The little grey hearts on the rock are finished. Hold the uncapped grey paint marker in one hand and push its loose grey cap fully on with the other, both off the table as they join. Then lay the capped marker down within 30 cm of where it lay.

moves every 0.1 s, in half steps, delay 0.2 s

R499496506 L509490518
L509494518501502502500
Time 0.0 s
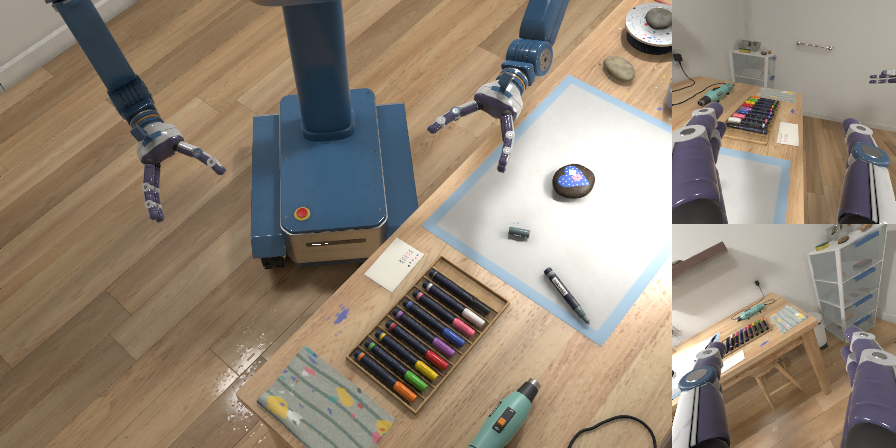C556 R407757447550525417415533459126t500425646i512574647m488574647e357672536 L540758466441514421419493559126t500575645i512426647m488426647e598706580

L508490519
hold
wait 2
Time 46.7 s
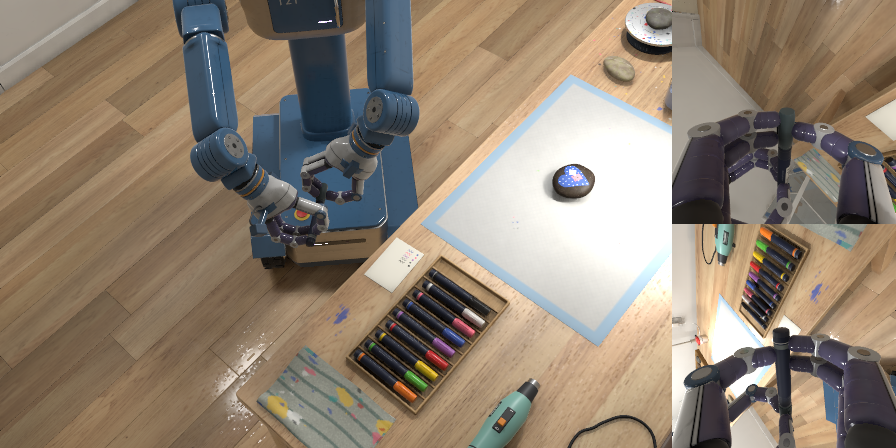C556 R466761421558579481420560508010t500485629i512511630m488511630e420702516 L468762444442581493580556480011t500516630i512489630m488487630e506686529

hold
Rt500508496i500492496m500493497
R501500516t500502499i500498499m500498499
Rt500498500i500501500m500501500
Rt500497500i500504500m500504500
Rt500494500i500508500m500508500
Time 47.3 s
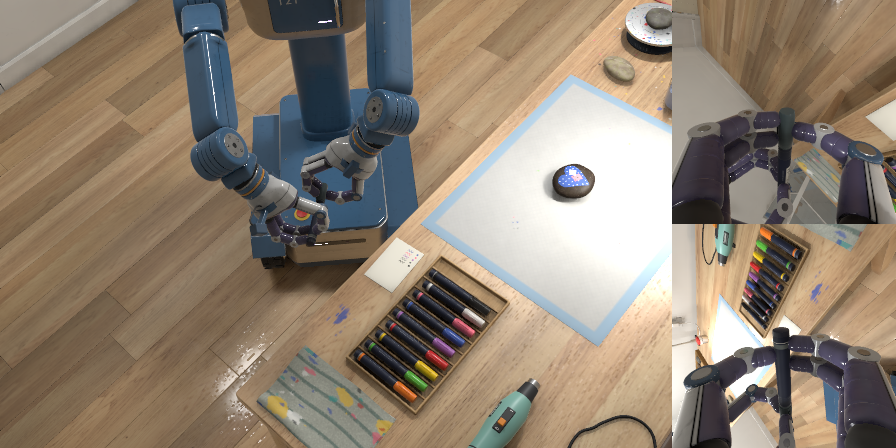C556 R466761421558579481420560508011t500484629i512512631m488512631e420702516 L469762444442581493580556480011t500516630i512489630m488487630e506686529

Rt500491501i500511500m500511500
Rt500494500i500507500m500507500
Rt500499500
hold
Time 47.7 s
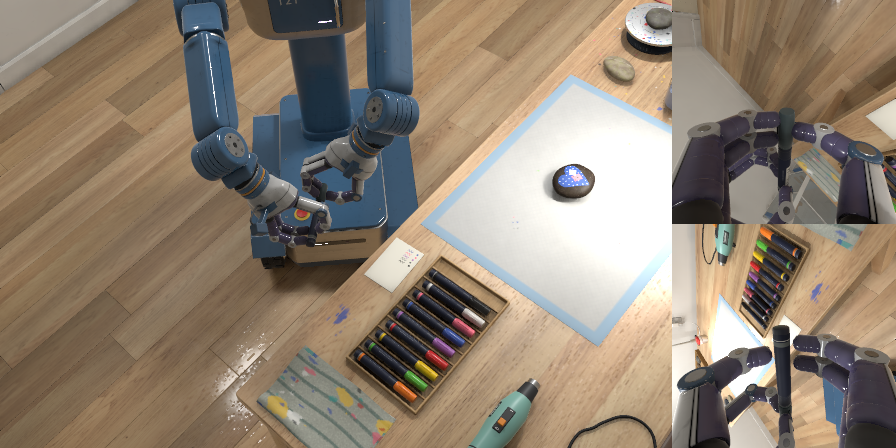C556 R466761421558579481420560508024t500478630i512519631m488519631e420702516 L468762444442581493580556480011t500516630i512489630m488487630e506686529

hold
R495496515t500493501i500507500m500507500
R479476519t500491500i500509500m500509500
R464460521499500498500t500494500i500506500m500506500 L506496508500498500500
R453458524t500493503i500508503m500508503 L525496510501496497500
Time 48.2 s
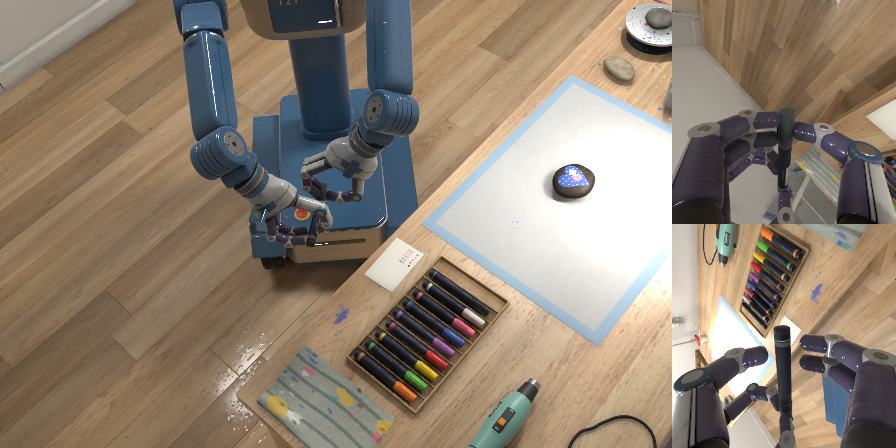C556 R466760421558579481420560508034t500474630i512525631m488525631e420702516 L469762444442581493580556480011t500516630i512489630m488487630e506686529

R448464522t500494505i500507506m500507506 L552498509504492495500
R446472519t500492507i500507506m500506506 L579502510507486493500
R452480515t500495505i500505505m500505505 L598504510508482490500
R471490514 L608508511508480487500
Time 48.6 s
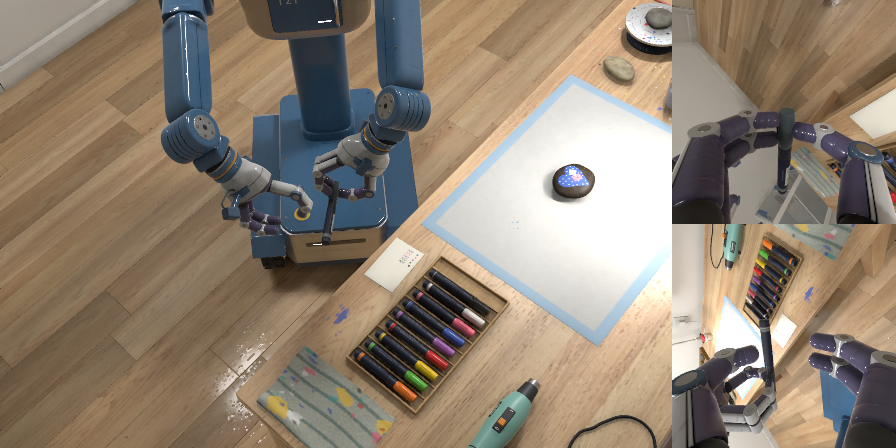C556 R455751423558579480421561508053t500465633i512535635m488535635e415695519 L476762445444582492582555485011t500516630i512489630m488487630e509685530

R492496513t500498502 L605510510508478487500
Rt500499500 L604516513508476487500
Rt500500499 L606522512509474485500
Rt500501499 L603528511509474485500
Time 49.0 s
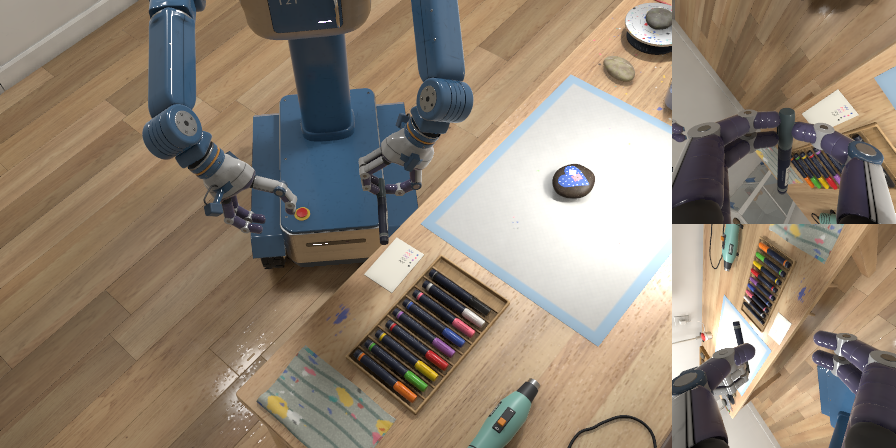C556 R450749424558579480421560508061t500460638i512538639m488538638e411692520 L499764446452587489587549501011t500516630i512489630m488487630e522682532

L598532510508472483500
L598540510508468483500
L595548509507464481500
L589558511507462481500
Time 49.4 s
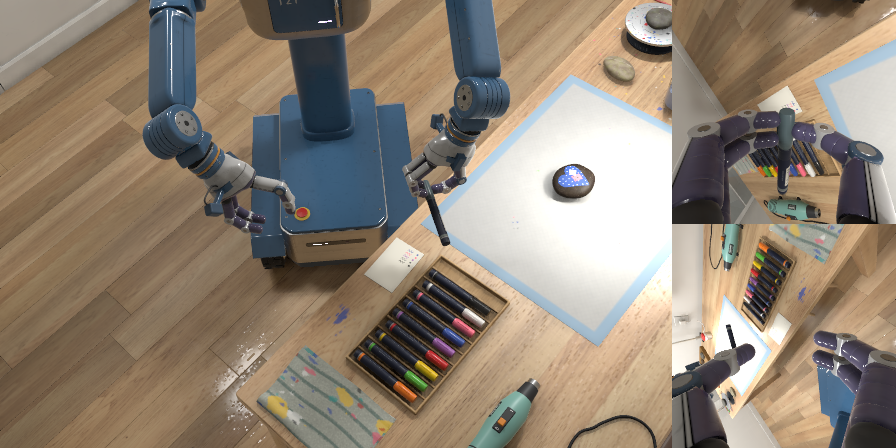C556 R450749424558579481421560508060t500461637i512538639m488538639e411693520 L521771448463592487590539522011t500516630i512489630m488487630e534682534

L580564509506460480500
L566572509504458481500
L552572509502460482500
L537566509501472487500
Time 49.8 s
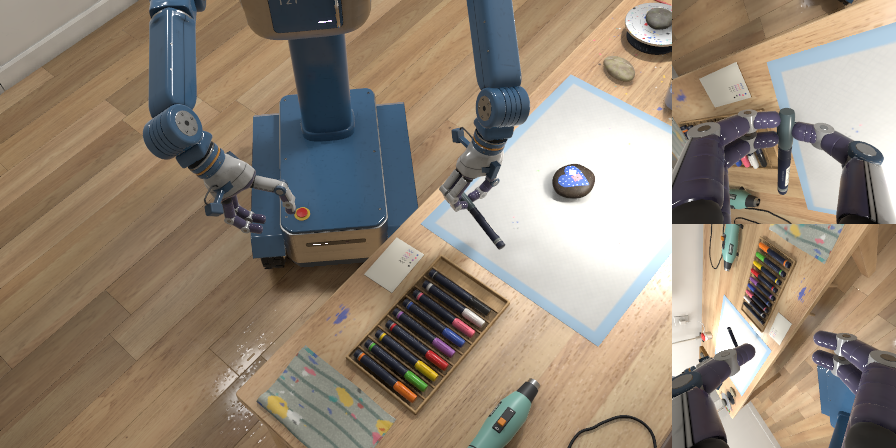C556 R450749424558579481421560508060t500461637i512538639m488538639e411693520 L539784449479596483584526548011t500516630i512489630m488487630e543686533

L523554506499484491500
L512542504
L506534506
L503522505
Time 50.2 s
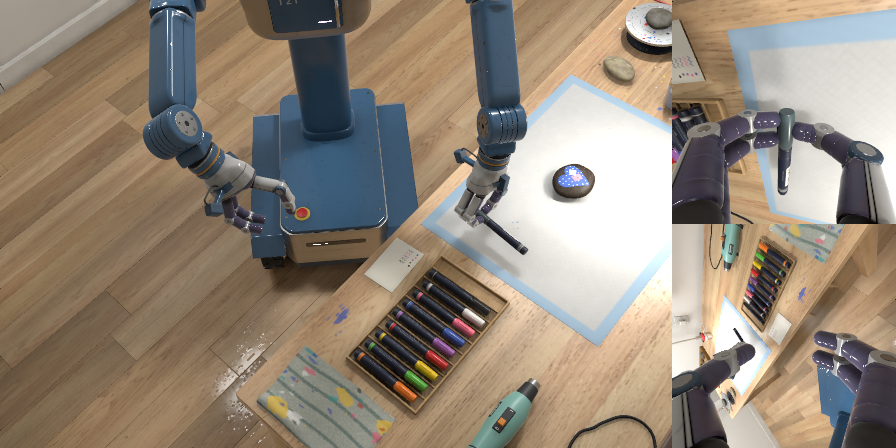C556 R450749424558579481421560508060t500461637i512538639m488538639e411693520 L546798450490598481575520562011t500516630i512489630m488487630e545691530

L503514505
hold
hold
hold
